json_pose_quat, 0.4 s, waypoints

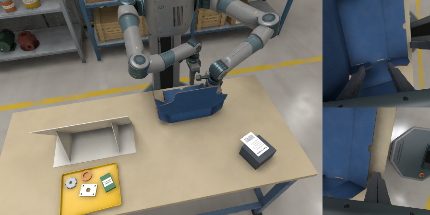R 390 78 42, 8 0 -100, -100 -2 -8, 0. L 559 121 92, -24 -1 -97, -97 -1 24, 65. Base. Camera 1367 -258 1068, -62 9 -78, 18 98 -4
{"right": {"position": [0.390, 0.078, 0.042], "rotation": [0.027, -0.712, 0.701, -0.026], "gripper": 0.000}, "left": {"position": [0.559, 0.121, 0.092], "rotation": [0.090, 0.704, -0.699, -0.085], "gripper": 0.065}, "base": [0.000, 0.000, 0.000]}

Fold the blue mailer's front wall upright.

{"right": {"position": [0.394, 0.079, 0.036], "rotation": [0.026, -0.712, 0.701, -0.025], "gripper": 0.005}, "left": {"position": [0.557, 0.121, 0.084], "rotation": [0.099, 0.703, -0.698, -0.095], "gripper": 0.066}}
